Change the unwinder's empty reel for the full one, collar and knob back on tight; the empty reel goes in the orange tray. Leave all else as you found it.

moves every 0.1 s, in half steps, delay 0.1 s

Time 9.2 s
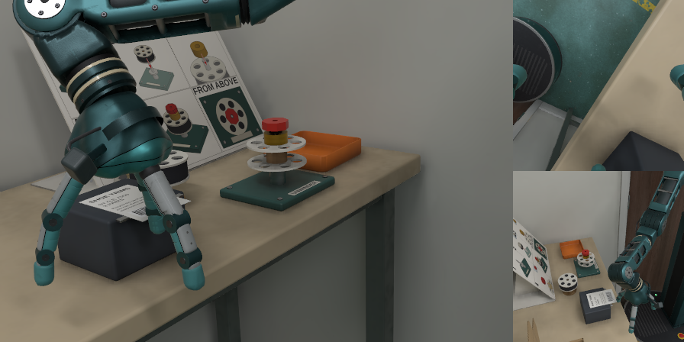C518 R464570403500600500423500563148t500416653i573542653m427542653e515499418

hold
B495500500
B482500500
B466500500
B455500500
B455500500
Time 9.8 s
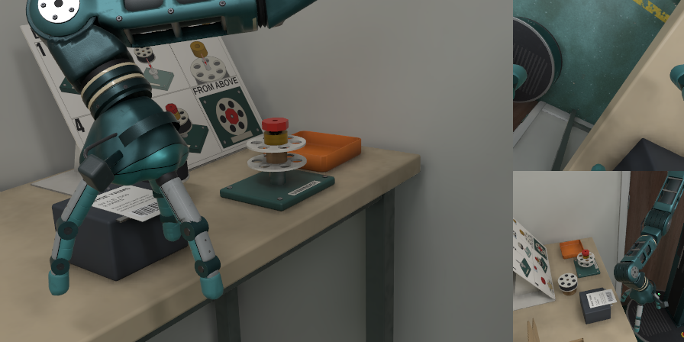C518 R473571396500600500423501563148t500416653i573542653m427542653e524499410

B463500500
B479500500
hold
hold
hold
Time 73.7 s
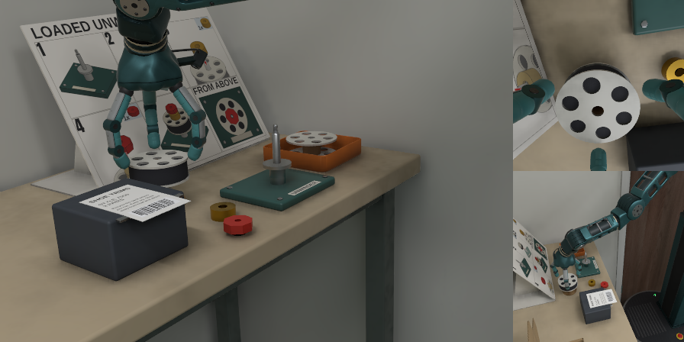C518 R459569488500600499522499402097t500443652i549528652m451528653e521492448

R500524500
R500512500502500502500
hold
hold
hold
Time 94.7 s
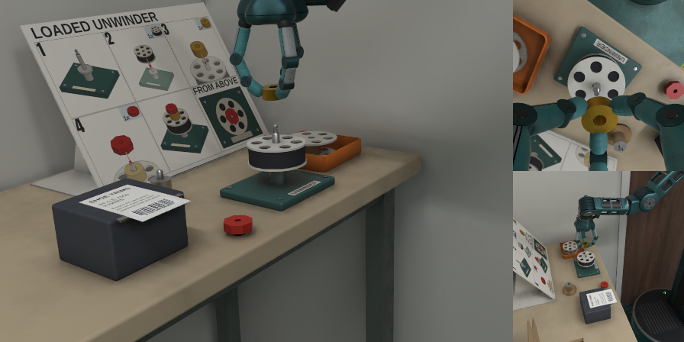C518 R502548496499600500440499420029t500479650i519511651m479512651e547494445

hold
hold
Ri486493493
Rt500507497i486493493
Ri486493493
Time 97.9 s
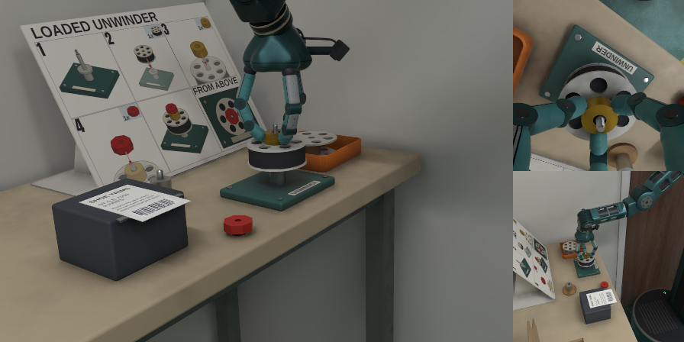C518 R504565496496600495440493420032t500477651i521512652m477513652e547493447

Rt500497500i502501500m499501500
Rt500494500i506503500m495503500
Rt500491501i508505500m492505500
Rt500492501m494504500
Rt500494501
Rt500496501i503502501
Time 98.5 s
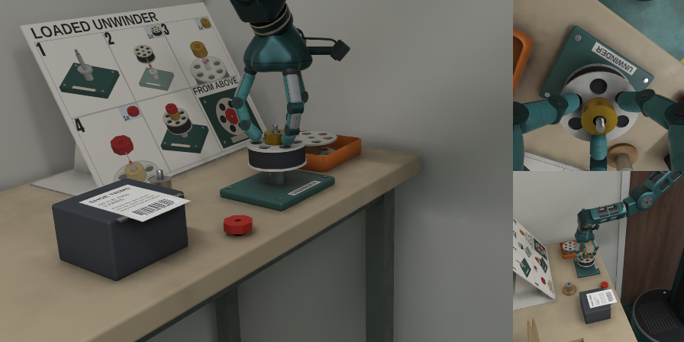C518 R504565496496600495440494420050t500468652i529516652m470517652e547493447

Rt500496501
R500498500
R500486500t500497501
R500468500t500499500
R500452500500492500500t500501500
R500442500500484500500
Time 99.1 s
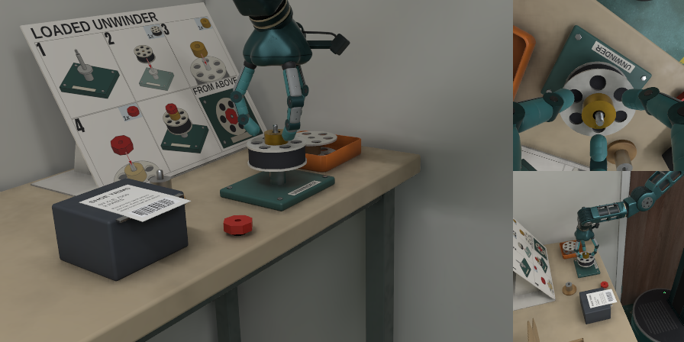C518 R503560496496600495440494420055t500464653i531518653m469518652e549494446

R499438494502476500500
R493438485502468500500
R485456464502462500500
R477478443502460502500
R474494428502460500500
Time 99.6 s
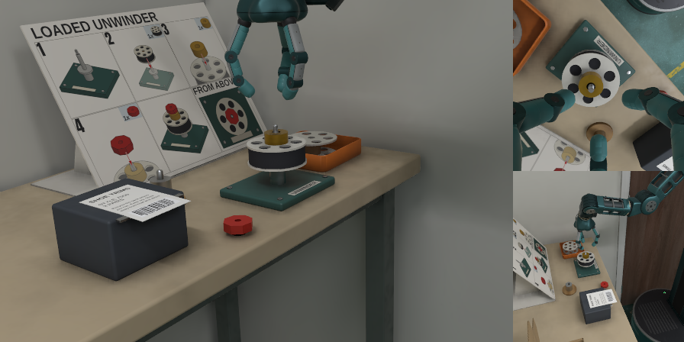C518 R501546491497600496464495407054t500465653i531518653m469518652e551500440

R471498422502462500500
R469502423502462502500
R471504426502462502500
R474510432502462500500
R476518439502462500500
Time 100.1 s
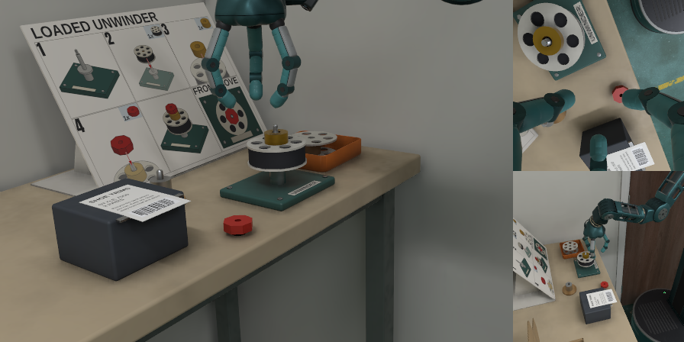C518 R494546471498600498500498400054t500465653i531518653m469518652e554506428

R479528447502460500500
R483538454500460500500
R485546464500462500500
R488554472502462500500
R494562481502462500500
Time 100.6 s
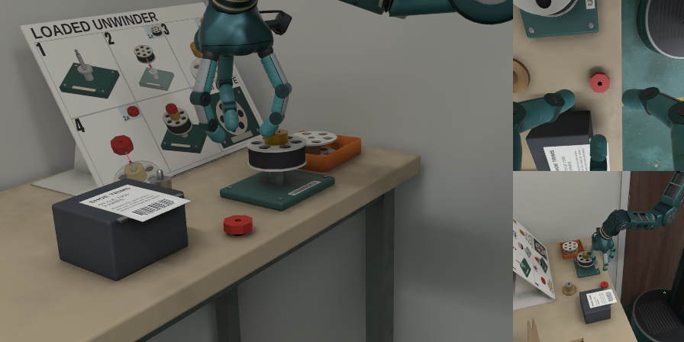C518 R490556458500600499535499406054t500465653i531518653m469518652e558510422

R496568489500462502500
R499570494500464502500
R500566498502468500500
R500552500502476500500
R500536502500486502500
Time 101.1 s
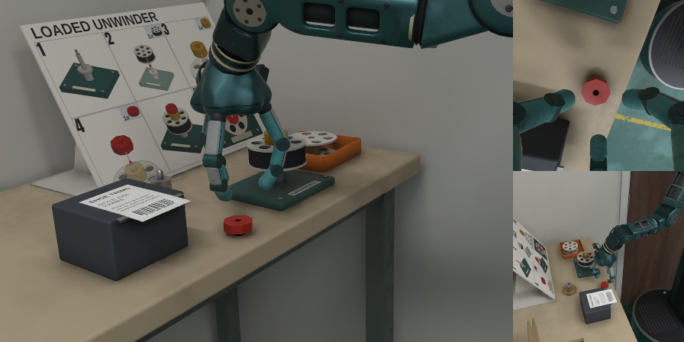C518 R489573456501600500563500423054t500465653i531518653m469518652e562512421

R502518500500494502500
hold
hold
hold
R497514505498500500500
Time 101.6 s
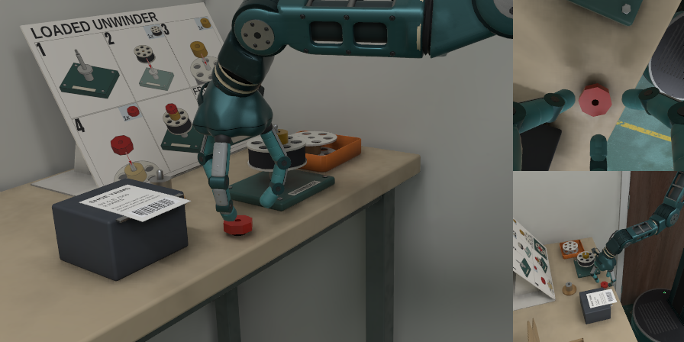C518 R489576456500600501567500425054t500465653i531518653m469518652e563513421

R493530507498502500500
R495536505498502500500
R498532500
R500518500
hold
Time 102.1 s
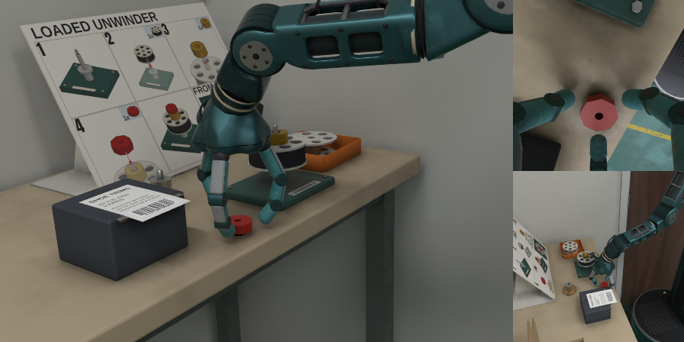C518 R488584457500600499566499425054t500465653i531518653m469518652e560511423

hold
Rt500503500i497498500m502499501
Rt500509500i492496500m507496501
Rt500512500i489494500m510494500
Rt500512500i489494500m511494500
